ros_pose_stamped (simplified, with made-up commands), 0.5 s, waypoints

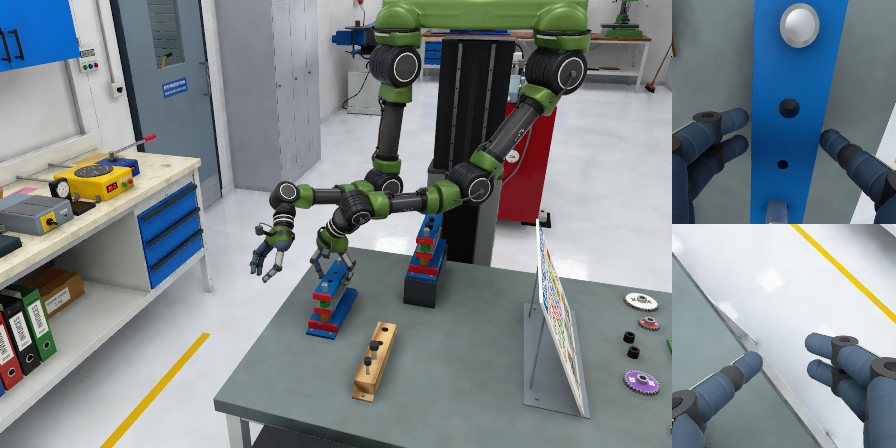R 489 -505 992, 47 -34 -82, -57 -82 1, 33, tips 0 -25 145, 12 24 147, -12 25 147. L 434 -306 987, -1 1 -100, 0 -100 -1, 54, tips 0 36 145, 12 -35 146, -12 -35 146. Base. Camera 1632 105 1760, -85 -29 -43, -31 95 -1
right_pose: {position: {x: 0.4888, y: -0.5054, z: 0.9924}, orientation: {x: 0.909, y: -0.286, z: 0.289, w: 0.094}}
right_gripper: {position: 0.0328}
right_thumb: {thumb_x: 0.0000, thumb_y: -0.0252, thumb_z: 0.1453}
right_index: {index_x: 0.0115, index_y: 0.0243, index_z: 0.1467}
right_middle: {middle_x: -0.0115, middle_y: 0.0250, middle_z: 0.1466}
left_pose: {position: {x: 0.4338, y: -0.3063, z: 0.9867}, orientation: {x: -1.000, y: 0.000, z: 0.004, w: 0.005}}
left_gripper: {position: 0.0540}
left_thumb: {thumb_x: 0.0000, thumb_y: 0.0362, thumb_z: 0.1448}
left_index: {index_x: 0.0115, index_y: -0.0349, index_z: 0.1461}
left_middle: {middle_x: -0.0115, middle_y: -0.0349, middle_z: 0.1463}
base: {forward: 0.0000, left: 0.0000, turn_left: 0.000}

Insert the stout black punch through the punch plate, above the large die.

right_pose: {position: {x: 0.5016, y: -0.4802, z: 0.9924}, orientation: {x: 0.908, y: -0.288, z: 0.289, w: 0.094}}
right_gripper: {position: 0.0378}
right_thumb: {thumb_x: 0.0000, thumb_y: -0.0282, thumb_z: 0.1453}
right_index: {index_x: 0.0115, index_y: 0.0273, index_z: 0.1467}
right_middle: {middle_x: -0.0115, middle_y: 0.0270, middle_z: 0.1466}
left_pose: {position: {x: 0.4655, y: -0.2748, z: 1.0467}, orientation: {x: -1.000, y: 0.004, z: 0.000, w: 0.009}}
left_gripper: {position: 0.0546}
left_thumb: {thumb_x: 0.0000, thumb_y: 0.0358, thumb_z: 0.1448}
left_index: {index_x: 0.0115, index_y: -0.0353, index_z: 0.1461}
left_middle: {middle_x: -0.0115, middle_y: -0.0353, middle_z: 0.1464}
base: {forward: -0.0002, left: -0.0001, turn_left: 0.000}
